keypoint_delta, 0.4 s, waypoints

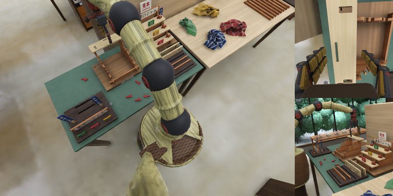R -296 685 747, 0 100 -1, 57 -1 -82, 93. Base. Camera 911, 0 93 36, 100 0 0

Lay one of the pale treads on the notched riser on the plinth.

R499531498500500501500502501 B500500500
